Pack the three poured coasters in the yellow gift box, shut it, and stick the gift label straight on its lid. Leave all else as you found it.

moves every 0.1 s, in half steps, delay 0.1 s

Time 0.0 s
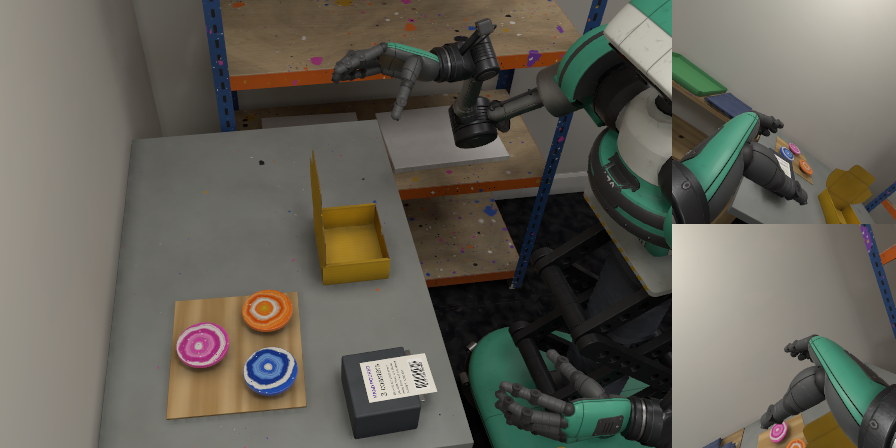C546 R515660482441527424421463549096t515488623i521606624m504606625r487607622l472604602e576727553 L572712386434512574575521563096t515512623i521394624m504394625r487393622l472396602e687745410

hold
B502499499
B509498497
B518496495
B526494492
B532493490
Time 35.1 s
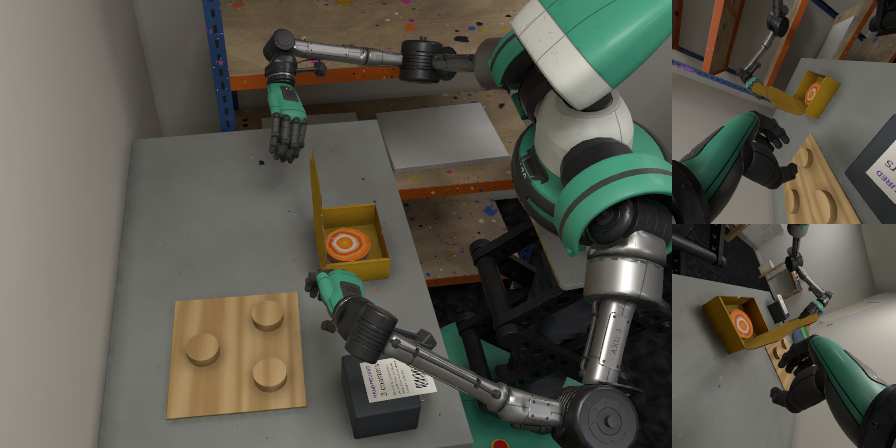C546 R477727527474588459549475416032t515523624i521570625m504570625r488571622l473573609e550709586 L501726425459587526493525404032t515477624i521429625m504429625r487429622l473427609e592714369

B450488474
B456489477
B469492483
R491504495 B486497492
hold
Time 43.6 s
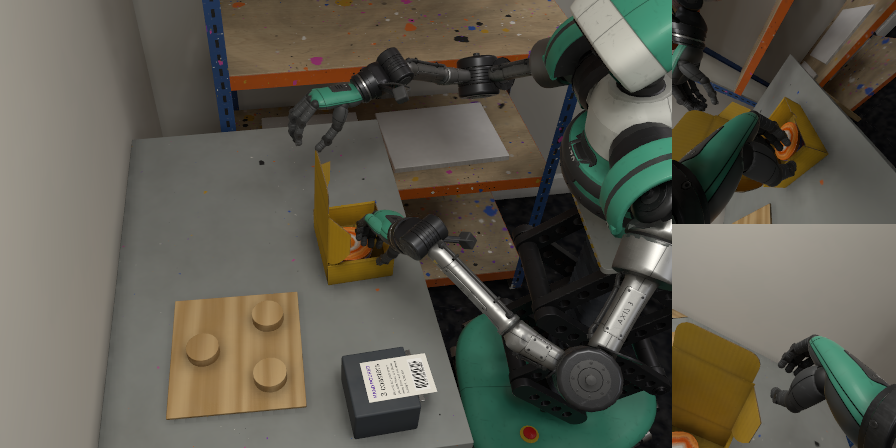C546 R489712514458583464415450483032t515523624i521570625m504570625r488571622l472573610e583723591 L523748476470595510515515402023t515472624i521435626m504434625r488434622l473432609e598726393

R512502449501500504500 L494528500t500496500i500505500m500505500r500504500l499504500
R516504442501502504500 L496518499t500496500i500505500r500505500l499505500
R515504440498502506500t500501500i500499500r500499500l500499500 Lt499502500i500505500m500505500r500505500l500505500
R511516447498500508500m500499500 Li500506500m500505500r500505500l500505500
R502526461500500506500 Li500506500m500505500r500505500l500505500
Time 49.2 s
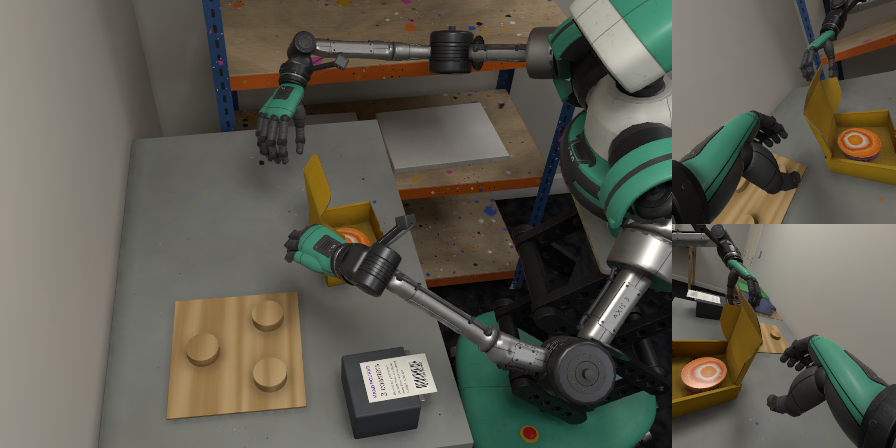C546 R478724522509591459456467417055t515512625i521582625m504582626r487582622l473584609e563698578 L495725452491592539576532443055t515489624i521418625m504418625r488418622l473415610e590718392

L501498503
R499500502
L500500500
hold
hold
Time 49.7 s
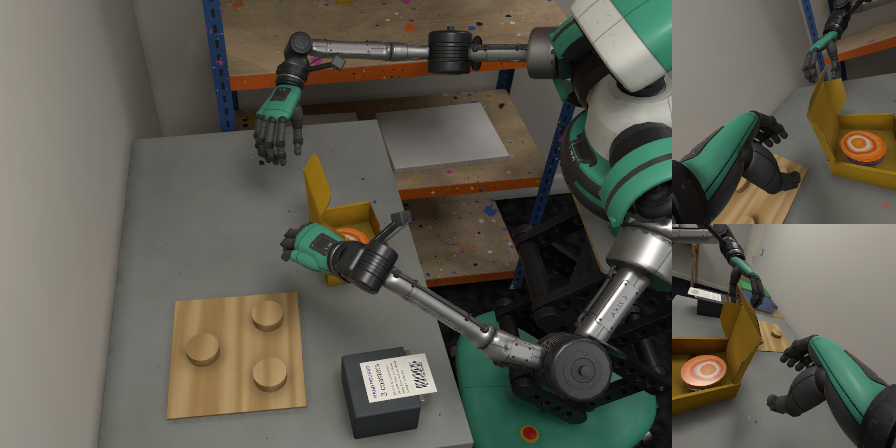C546 R478725522509591461456468416055t515512625i521582625m504582626r487582622l473584609e562698576 L494725452491592539577531444055t515489624i521418625m504418625r488418622l473415610e589718392

hold
hold
R502498501
hold
hold
R504502487500496494500 L498500512503502497500
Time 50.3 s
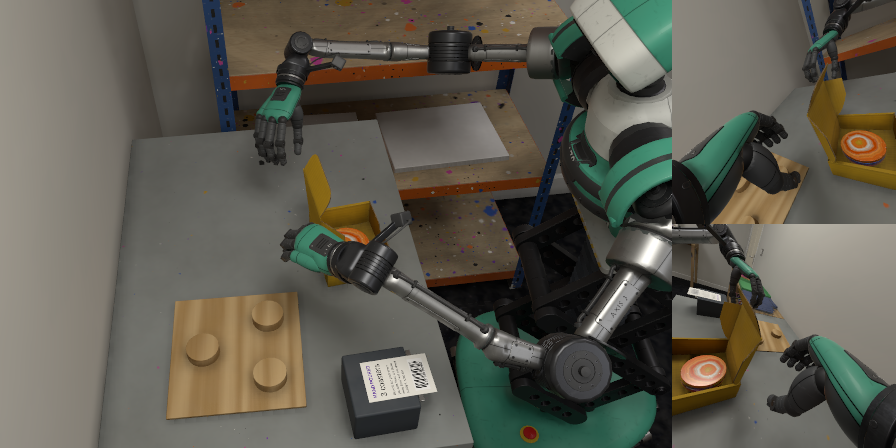C546 R478725522509591461456468416055t515512625i521582625m504582626r487582622l473584609e562698577 L494725452491592539577531444055t515489624i521418625m504418625r488418622l473415610e590718392

R510504469502492488500 L497500529505504491500
R512504449504488482500 L494502544505508483500
R513506439504484480500 L493504554507510479500
R515506440504484480500 L493504554506508481500
R515506452503488484500 L496502547505506485500
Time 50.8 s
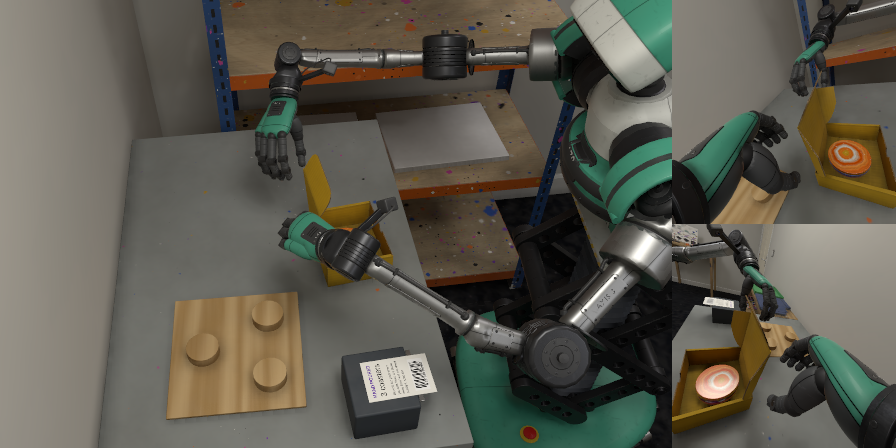C546 R481726511525590464461475411055t515512625i521582625m504582626r487582622l473584609e558693565 L493726462505590544577524441055t515489624i521418625m504418625r488418622l473415610e583718398

R513502473 L504498535
R519498487501500503500 L513498525501500503500
R526498498500504506500 L517498518498496506500
R528498496498504508500 L517498518498496508500
R527498494497506510500e524534569 L519498519497494510500
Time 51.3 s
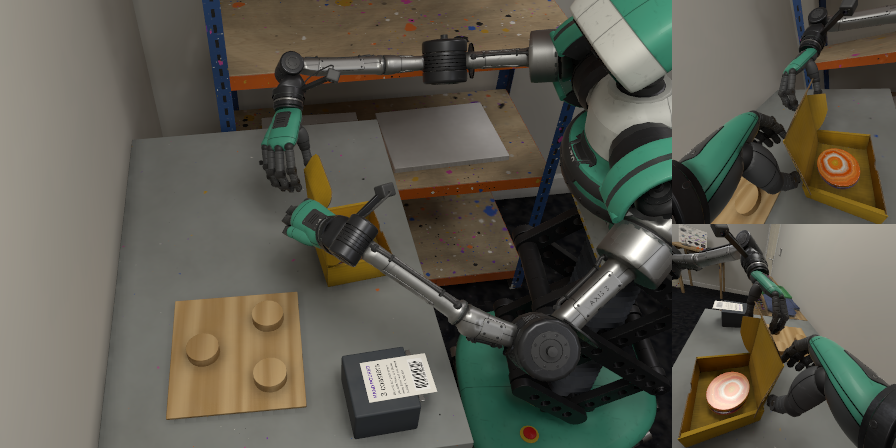C546 R486726505528590466462477410055t515512625i521582625m504582626r487582622l473584609e558695563 L495726470508589544577523440056t515489624i521418625m504418625r488418622l473415610e581718402

R534500492496512518500e537538587 L526502523495488515500
R546506494495514523500 L537506530491486522500
R557510493491506529500 L547510538491494529500t501499500
R561518494490498532500t500500499 L550516535492502533500e544518474
R559526500490492537500 L550526526491508535500
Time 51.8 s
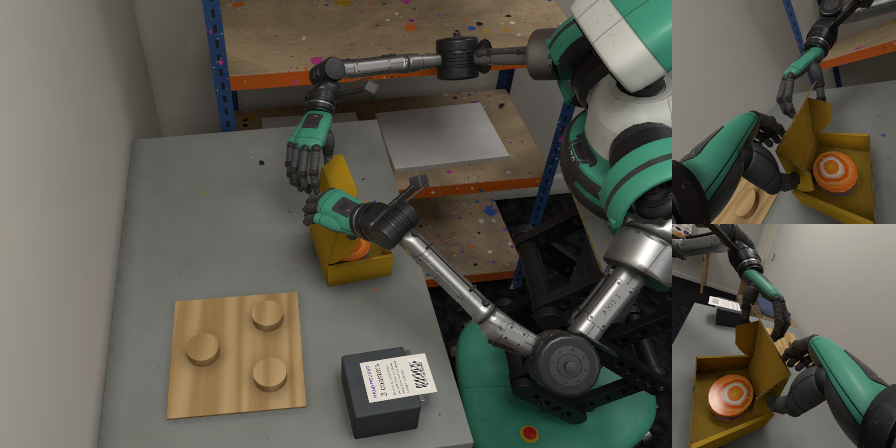C546 R496728503507591460462465414056t515511625i521582625m504582626r487582622l473584609e568706584 L504728477487591538576534444056t514489624i521418625m504418625r488418622l473415610e588722397

R553534506490488537500 L549534518489510534500
R547540511494486534500t501501500 L546540513489512534500t503498501
R537546516497488530500 L542546505487510529500
R522548524502494526500t501502501 L532548491483506520500
R510542528508500521500t501502501 L524542483483502514500
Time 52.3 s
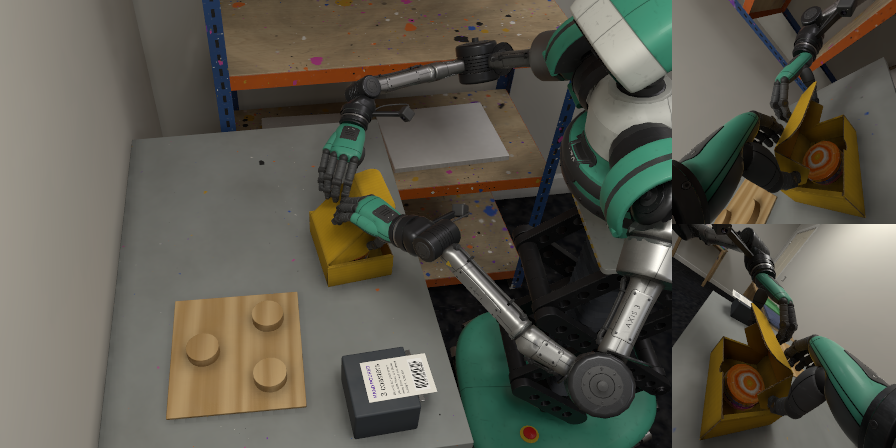C546 R507738506483588455483452414056t515511624i521582625m504582626r487582622l473584609e583716596 L515737480463588531558548434055t515488625i521418625m504418625r488418622l473415610e602726390

R509532526510502516500t501501500 L519534481482498509500
R509522519509504511500e517490520 L515522486486496504500t499501499
R505510510t500499500 L508510494491496501500i500502500
L503502499
hold
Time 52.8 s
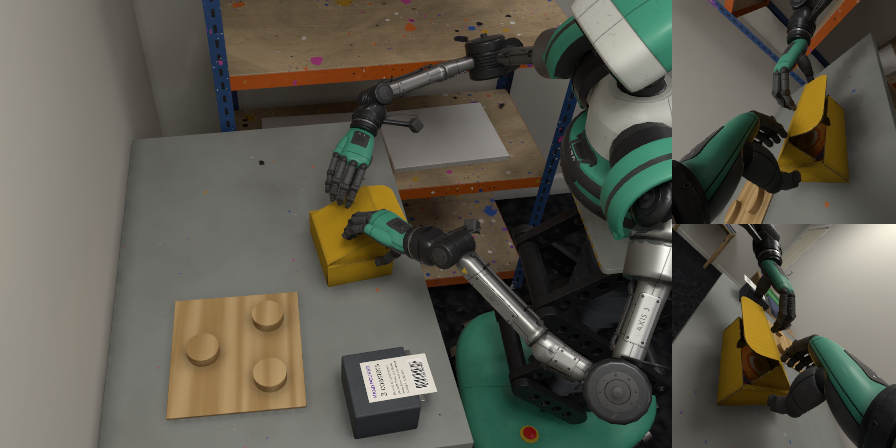C546 R509744511472588461486456411055t515512624i521583625m504582626r487582622l473584609e589716602 L518744476457588520556543430056t516488624i521417625m504418625r488418622l473415610e608727387

Ri500498500
Li500503500
R500498500502500501500i499498500
R496486505i499498500 L494494494
R489468513t500502500i500499500m500498500r500498500l500498500 L485484487
R486444523499504497500t500504500i500499500m500499500 L471472478500502500500i500501500
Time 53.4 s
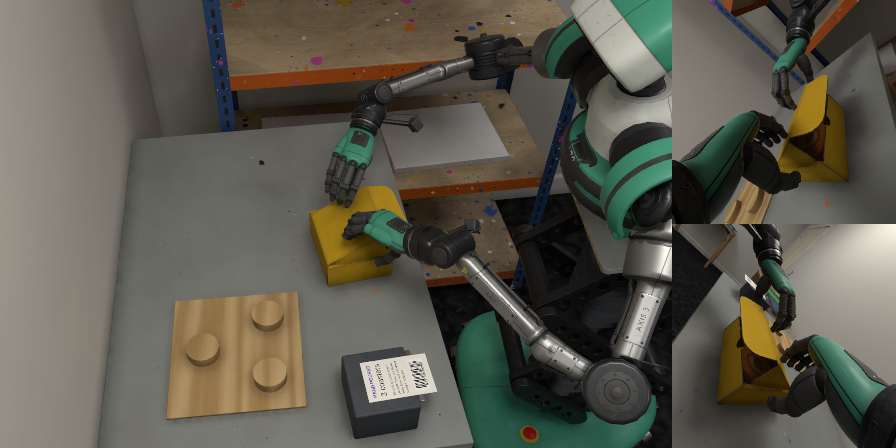C546 R508743511472588462486457411055t515512625i520581625m504582626r487582622l473584609e589716602 L518743476458588520556543430055t516489624i521419625m504418625r488418622l473415610e607727387

R487428527497508497500t500510499i500496500m500497499 L460466475i500499500
R498432518494518494500t500501500i500499500m500499500 L452476480499510497500
R512448508493526489500i500499500m500499500 L447492494497520495500
R523462501491530489500 L446504504497526495500i500499500
R525466500489532488500 L449510509497526495500
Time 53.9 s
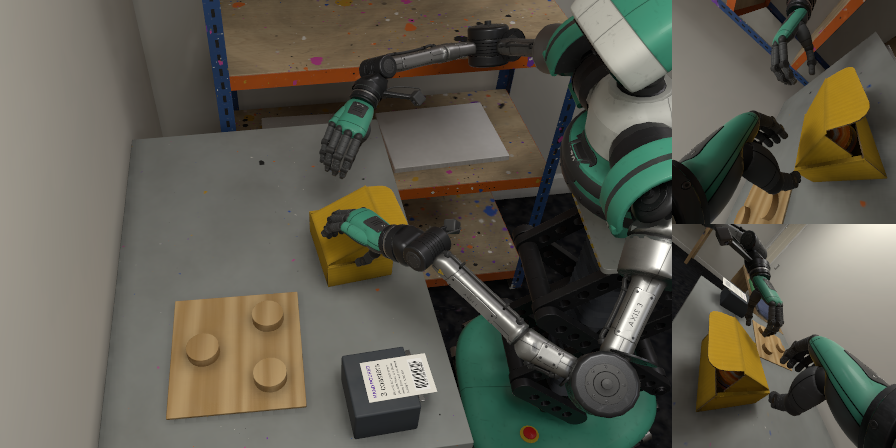C546 R507728516472588462473455415048t515516624i521579625m504580625r487580622l473582609e590709606 L507738471461589522552541425055t515489624i521419625m504418625r488418622l473415610e599721387

R526468498489532488500 L453514510497526495500
R524466497489530488500 L455514511497528495500
R525472489489530488500e510478514 L453514510495526494500
R522480476490532486500 L454514513495526494500
R521492460490532486500 L464522516497522495500
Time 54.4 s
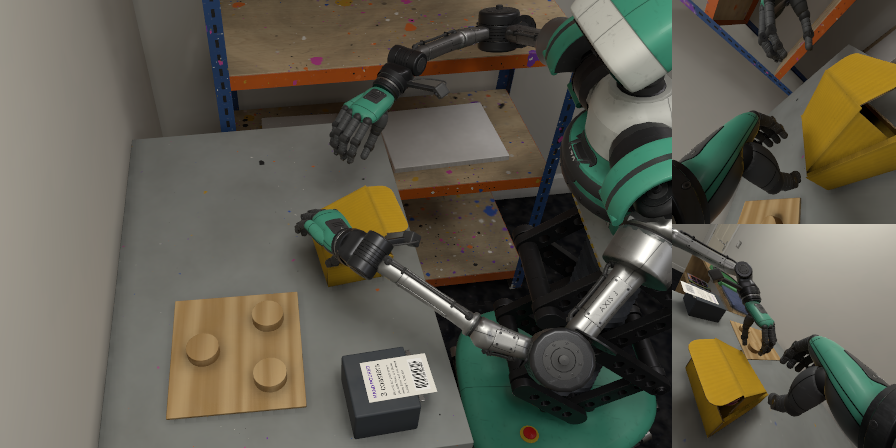C546 R513720515470588462446452431050t515515625i521579625m504579625r487580622l473582609e595703612 L495742474472592528533537413055t515489624i521418625m504418625r488418622l473415610e585720398

R519500447489532488500 L473532519499516497500
R519506439491530489500 L486540519498508499500
R517506438491530489500 L496542520
R514506450492526491500 L503538518500500500500
R510504463494518494500 L503532516
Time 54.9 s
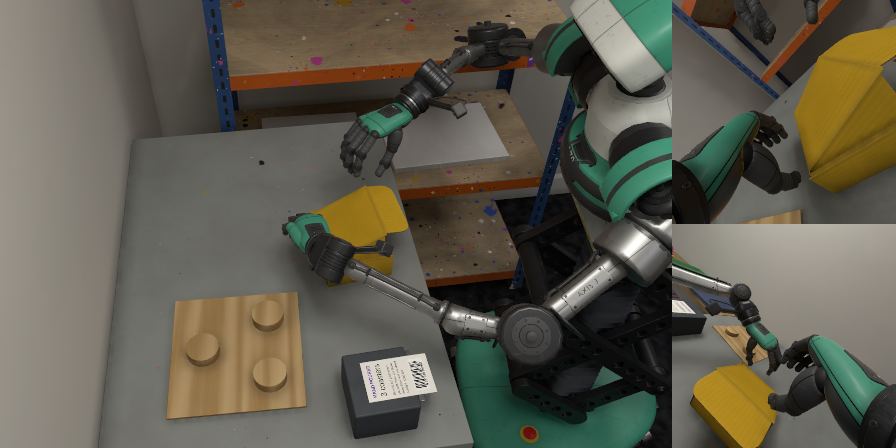C546 R518720502470588463424454453050t515515625i521579625m504579625r487580622l473582609e589712604 L489750479479593530523534409055t515489624i521418625m504418625r488418622l473415610e578721409

R507502479497510497500 L503520509
hold
hold
L500498500
hold
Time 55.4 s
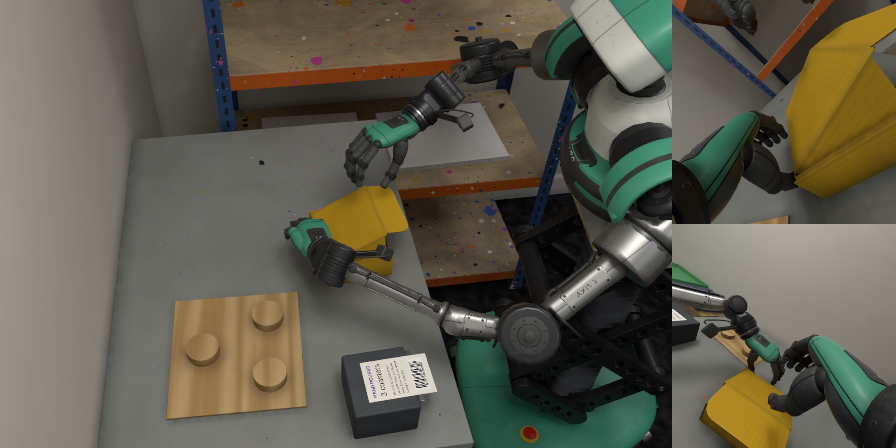C546 R520721497469588464419456461050t515515625i521579625m504579625r487580622l473582609e586717599 L489755481479593530523535409055t515489624i521418625m504418625r488418622l473415610e578723410

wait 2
R500500500
hold
R501500498
R501500498
hold
R504506501 L504498501
R511518504 L510496503
R517530505 L513496504
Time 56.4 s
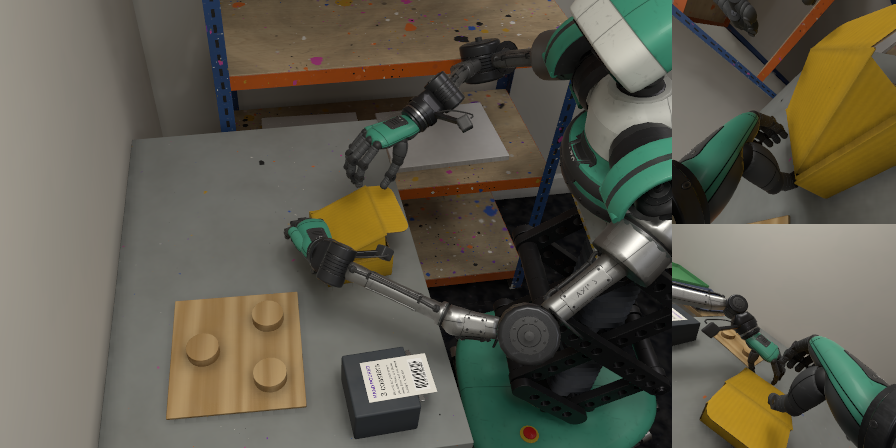C546 R520721497469588464419455461050t515515625i521579625m504579625r487580622l473582609e586717599 L490755481479593530523535409055t515489624i521418625m504418625r488418622l473415610e578723410

R521536507 L510498503
R523540507
R523542507
R515542505 L501500498
R502542501
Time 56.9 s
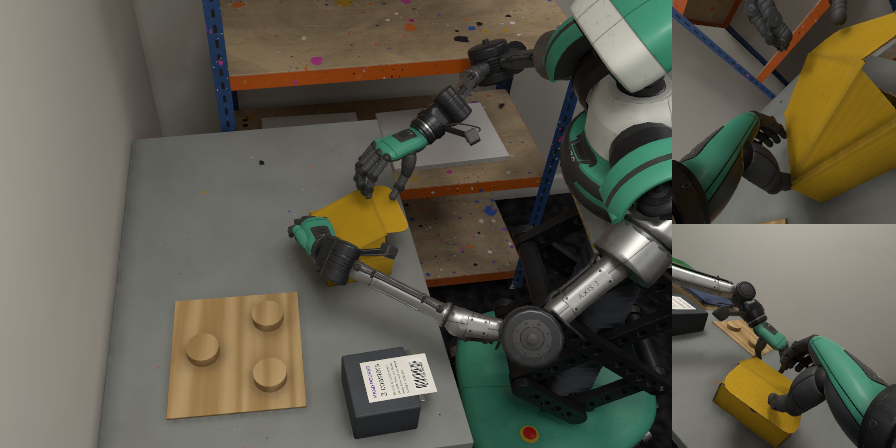C546 R525731498469588464419455461050t515515625i521579625m504579625r487580622l473582609e593720602 L491754482479593530523535409055t515489624i521418625m504418625r488418622l473415610e579723409

R487538496
R471526491e490506486
R463514490e480502483
R461504490e478502483
R467502492t499502500
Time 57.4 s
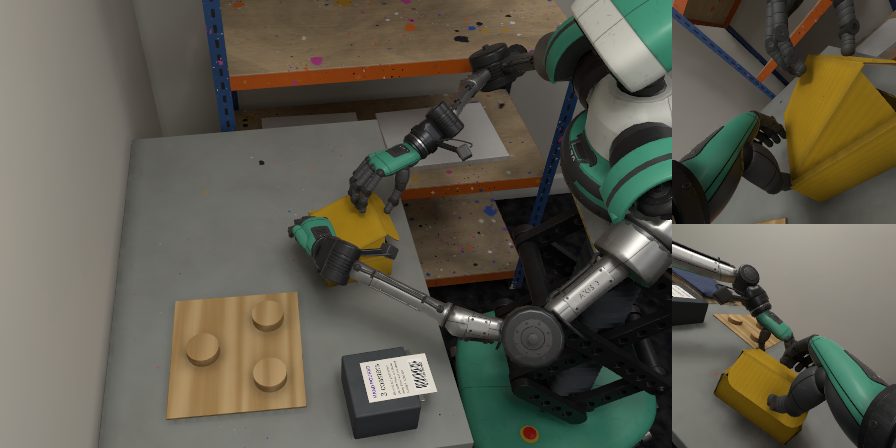C546 R521739497469588464419456461052t516512625i521579625m504579625r487580622l473582609e593722600 L491754482479593530523535409055t515489624i521418625m504418625r488418622l473415610e579723409

Rt499504500
hold
Rt498505499 Lt500500501
hold
R496500499501500498500t498505499
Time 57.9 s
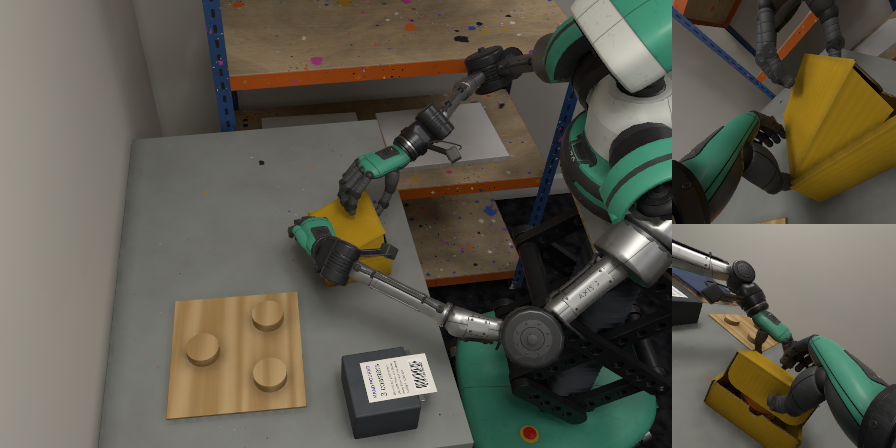C546 R517739496469588464419456461051t516513625i521579625m504579625r487580622l473582609e590722598 L491754482479593530523535409056t515489624i521418625m504418625r488418622l473415610e579723409

R494504498502500492500 Lt500499500i501500500
R492508498502500486500
R490510499504500482500
R490512497505500483500t499502501
R492512498505500485500
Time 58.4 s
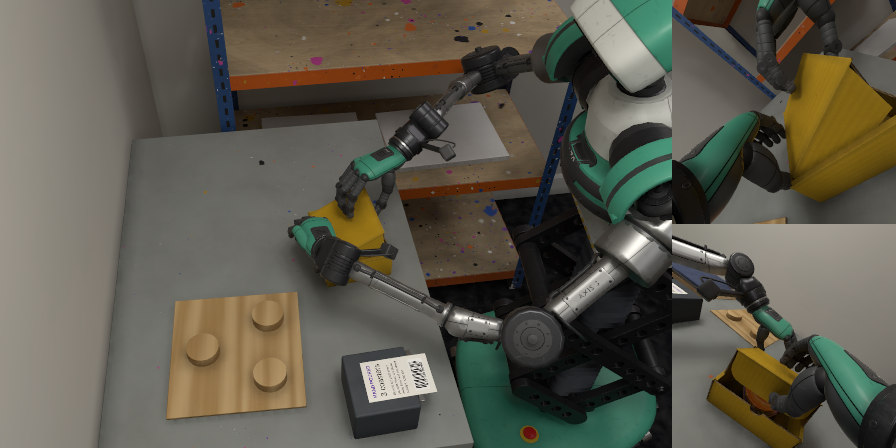C546 R516741496477591465416464460049t515515624i521579625m504579625r487580622l473582609e587721596 L491754482479593530523535409055t515488625i521418625m504418625r488418622l473415610e579723409

R498514499502500488500t499501501
R506518502503500490500 Lt500500499
R510518501502500492500
R514520502504500489500t500502499
R517518499504500489500
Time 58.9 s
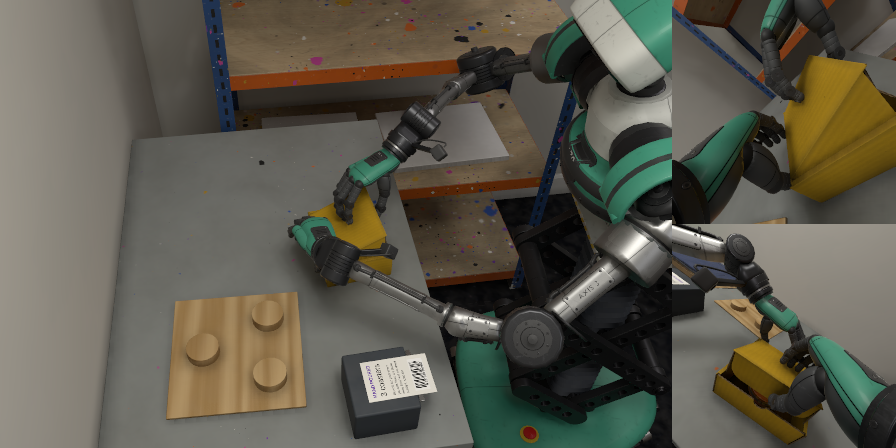C546 R516744496487594468412474460051t514514625i521579625m504581625r487580622l473582609e585721595 L491754482479593530523535409055t515488624i521418625m504418625r488418622l473415610e579723409

R522514497503500490500t500503499m500496500 Li500499501
R522512497 Lt500500501
R513506498501500496500t500501500m500496500
R504502499t501499500
hold
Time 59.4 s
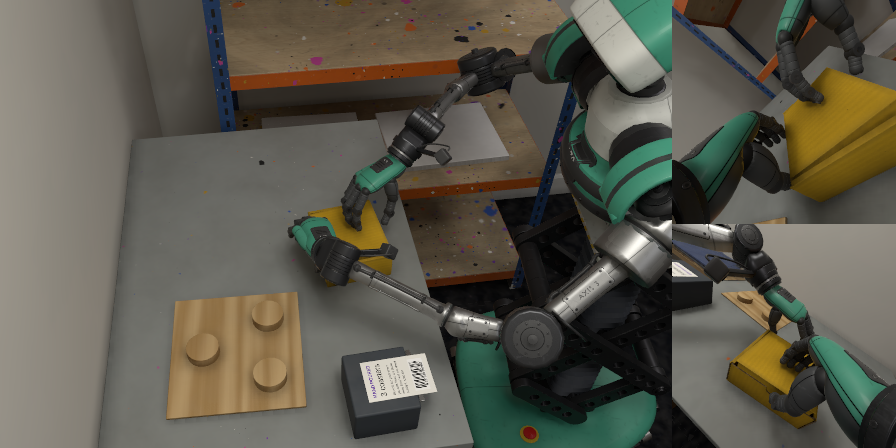C546 R521748496493595470411481459049t514516624i521579625m504580626r487580622l473582609e586721595 L491754482479593530523535409056t515488625i521417626m504418625r488418622l473415610e579723409

Li500498500
R500502500 Lt501496499i500500499m500501499
R500506500m500498499 Lt501491499i500503499m500502500
R500512500
R500514500 Lt500498500i500503500
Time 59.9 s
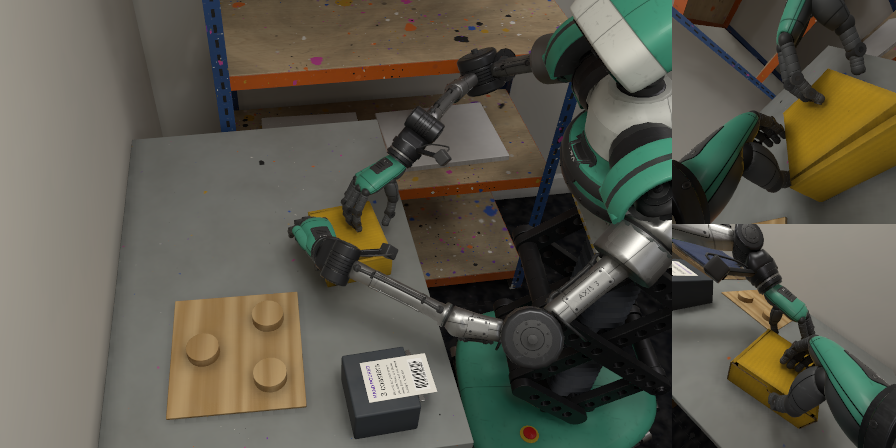C546 R521748496493595470411481459049t515515624i521579625m504579625r487580622l473582609e586721595 L491754482479593530523535409048t515482624i521418625m504420625r488418622l473415610e579723409

R500512500m500499500 Lt500502500m500499500
R502512501 Lt500504500i500501500
R502514501m500502500 Lt500504500
R500518500m500502501 Li501499500
R500500500501500498500r500499500 Lt500503500
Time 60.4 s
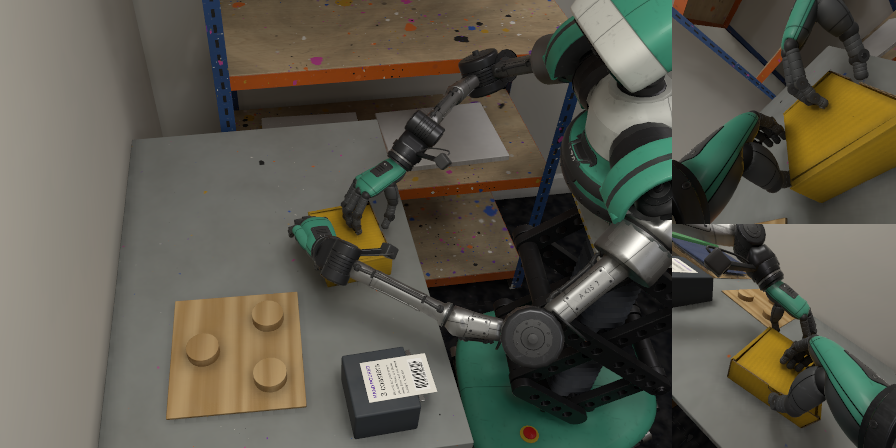C546 R521750496492595470411480459048t515515624i521579625m504578624r488581621l473582609e586722595 L491754482479593530523535409050t515484624i520420625m504419625r488418622l473415610e579723409

R500498500
Rm500502501
hold
hold
Rm500503501
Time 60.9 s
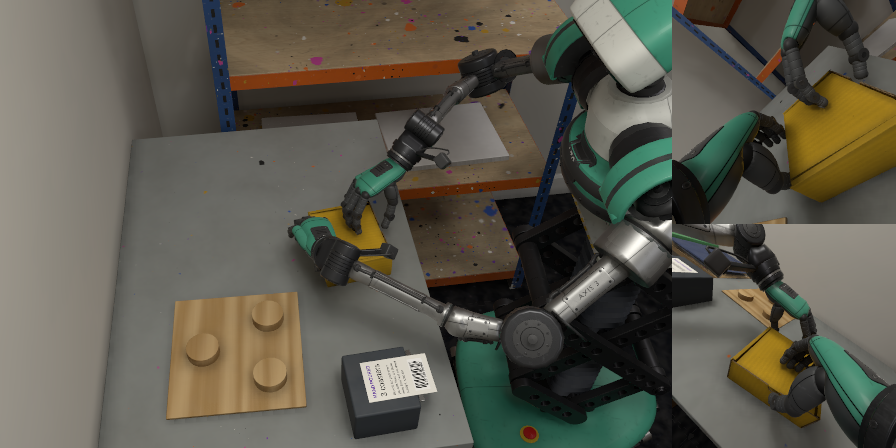C546 R521750496493595470411481459049t515515624i521579625m504579625r488580621l473582609e586722595 L491754482479593530523535409053t515487624i521419625m504419625r488418622l473415610e579723409

R500494500t500504500i500496500m500497500r500496500l500496500 L501494498t501494500i500503500m500505500r500508500l500509500
R500476500t500505500i500495500m500495500r500495500l500495500 L500474487t501488500i500505500m500507500
R497460501500496500500i500495500r500495500l500495500 L500452473t501483498i500508499m500507499
R492454506499486502500t500504500i501495500m500495500r500495500l500495500 L508430454503496503500t501484497i500509499m500506499r499504500l500503500
R486462512501478504500i501495500m500495500r500495500l500495500 L515430446507490504500t501487497i500508499m500506499r499505500l500505500
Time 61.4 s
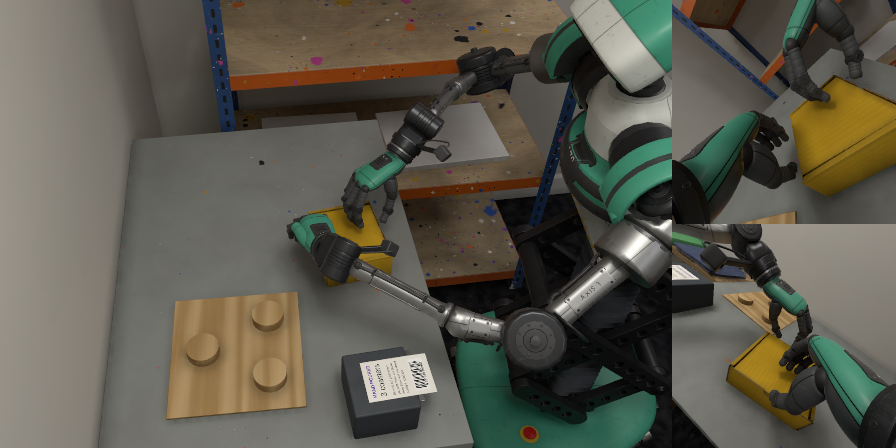C546 R520745496494595470412481457039t515519624i521574625m504574625r488574621l473577609e585721595 L491748478479593530523535409031t516472623i521426625m504426625r488426622l473424610e579722407

R489478509t500503500i500495500m500495500r500495500l500495500 L513458464t499505502i500501501m500502501l500502500
Rt500503500i500495500m500495500r500495500l500495500 L506488487t499508503i500502501m500503501r500504500l500503500
Rt500503500i500495500m500495500r500495500l500495500 Lt499505502i500500501m500500501l500503500
R499500502500500500500t500504500i500495500m500495500r500495500l500495500 Lt500492498i500505499m500502499
Ri500495500m500495500r500495500l500495500 Lt500499500i500501500m500501500
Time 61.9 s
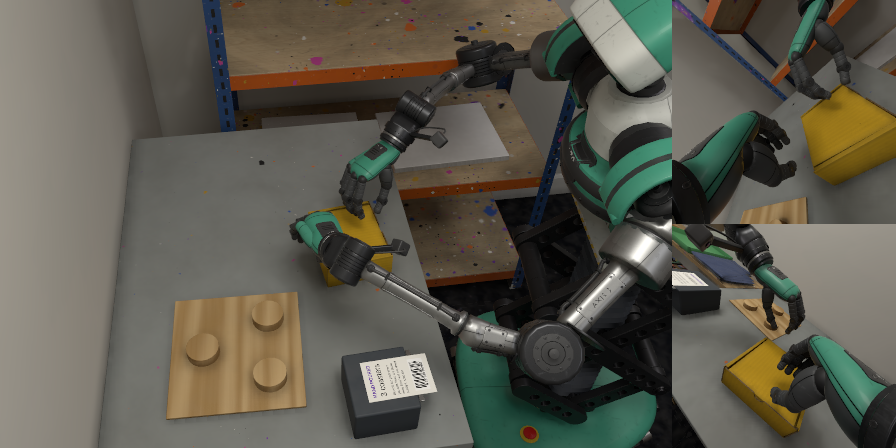C546 R518741497495595470416479450027t515524624i521565625m504566625r488566621l473568609e584717596 L493740472476592532526538411026t515472624i521431625m504431625r487432622l473430610e583720400

Rt500504500i500495500m500495500r500495500l500495500 Lt500504501i500501500m500501500
Rt499504500i500495500m500495500r500495500l500495500
R497498501499496502500t499504500i500495500m500495500r500495500l500495500 L509498490503496503500m500501500
R489494509503484505500t500504500i500494500m500495500r500495500l500495500 L534492460510482507500t500501500
R483488515503472509500t500504500i500494500m500495500r500495500l500495500 L562486429519468514500
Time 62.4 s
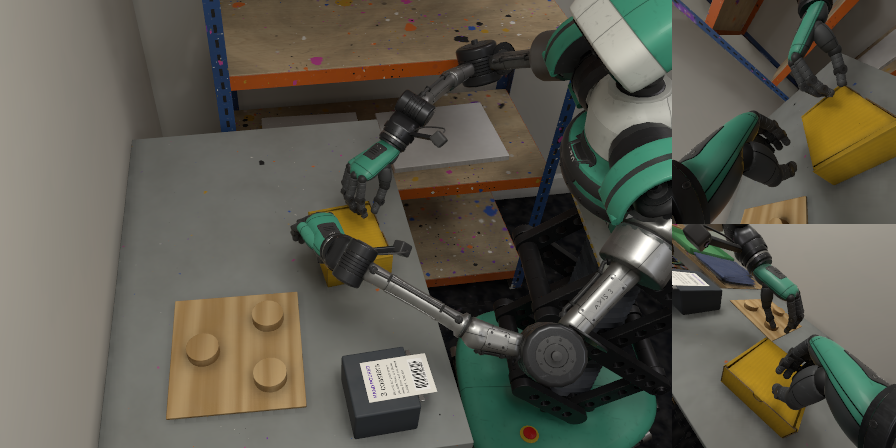C546 R518741498495595470417479448013t515530624i521558626m504558625r488558622l473560609e584717597 L494740470474591533528540413026t515474624i521433625m504432625r487432622l473430610e584720399

R479486519503466509500t500504500i500494500m500495500r500495500l500495500 L580486414524460518500
R477490518501466509500t500504500m500495500r500495500l500495500 L583492417524460518500
R480492517502472507500t500505500 L570494432520464515500e624448428
R483494515502476507500t500505500 L557496445519470512500e598432443
R483494514500478506500t500505500 L552496449517474512500e584440460
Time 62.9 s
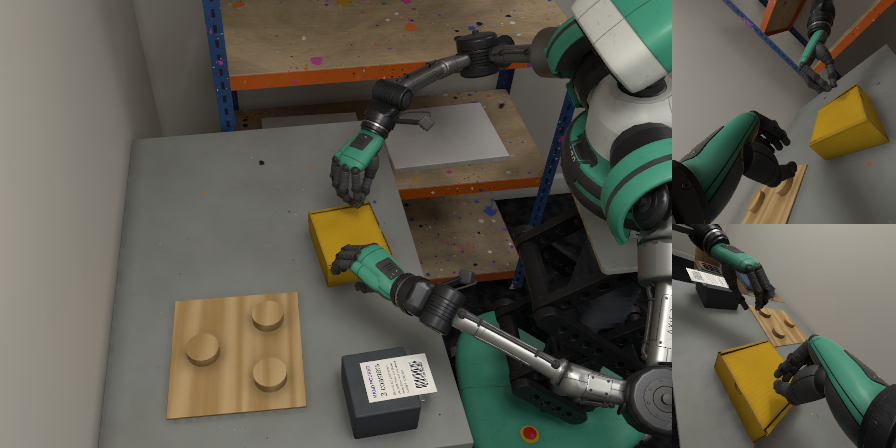C546 R513738502495596471437475427000t515536624i521551626m504551626r488551622l473553609e583712599 L512736451449578536547560435026t515474624i521433625m504433625r487432622l473430610e617717377

R484496512501480504500t500505500 L549500452516476509500e580466479
R486494510501482504500t500505500 L544500455514478509500e582502501
R488494511503482505500t500504498i499497498m500499499 L542498454512478508500e590530520
R488496511503482505500t501508497i499494498m500498499 L547498452514474509500e604554541
R483494515502476507500t501503499i500497499 L560498437517468512500e632578580
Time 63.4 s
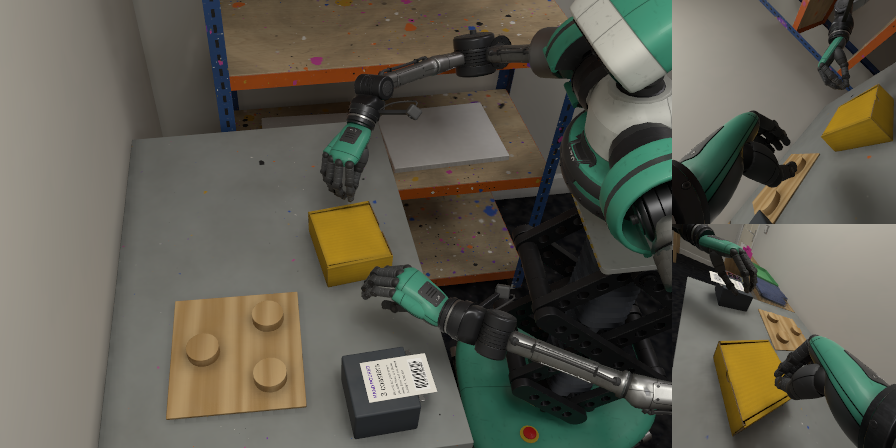C546 R509737506496596471452473417000t515541624i521551626m504550625r488551622l473553609e581712597 L524735439436568534553572455026t515474624i521433625m504433625r487432622l473430610e639712374

R479492519502470507500t501503499i500497499m500499500 L571500422522460515500e651592626
R477490520501468509500 L579498416524458518500e646582662
R477492518501466509500 L580498418524458518500e620562678
R475492519503466509500 L574498425522460515500
R475492519504466508500 L565500433521464513500
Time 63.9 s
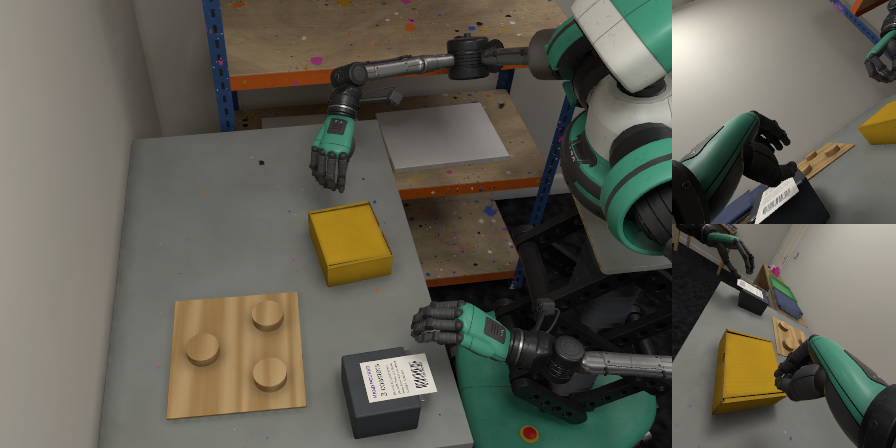C546 R503735510497596471479471407000t515541624i521551626m504550625r488551622l473553609e576711592 L542733419417552521551585490026t515474624i521433625m504433625r487432622l473430610e674731406

R475490519504466508500 L550500449515472511500
R477492518501468509500 L534500465512480508500
R481494515502474507500 L519500481507490504500
R486496510503482505500 L507502492
R494496505501490503500
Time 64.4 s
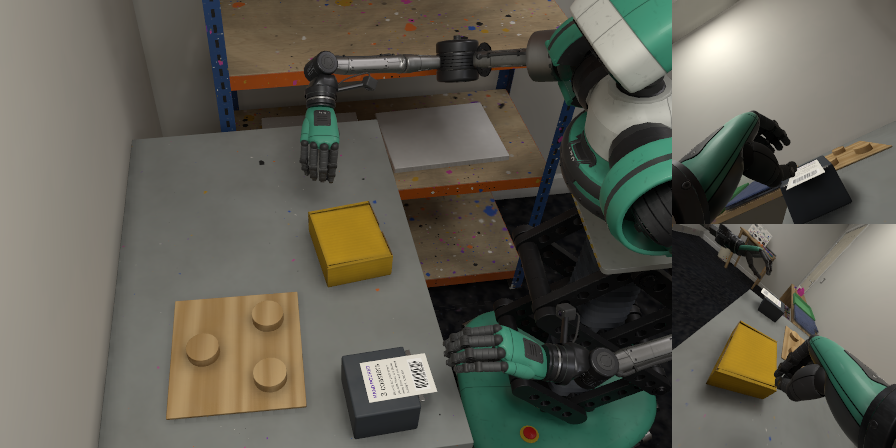C546 R497733515499596473507473404000t515541624i521551626m504550625r488551622l473553609e569707584 L551733409411544510545589508026t515474624i521433625m504433625r487432622l473430610e682735434

hold
hold
L497520501t500499500i500501500m500501500r500501500l500501500
L491542503t500496499i500502500e483516520
L482558503t500499500i500499500m501500500e474524523
